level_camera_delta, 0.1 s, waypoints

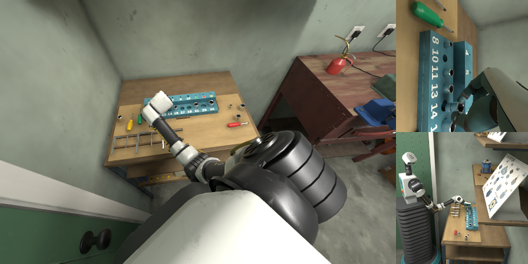R -169 581 574, 35 81 47, -81 0 59, 8, tips 15 30 124, 15 61 125, 7 45 63, -10 43 55, -22 41 51. Base. Head -43 55. Camera 658, 0 82 57, 100 0 0

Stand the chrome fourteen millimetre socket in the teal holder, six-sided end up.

R498501499500500500492t501509497i501492497m500499500r500499500l501499500 B499499500 E500499
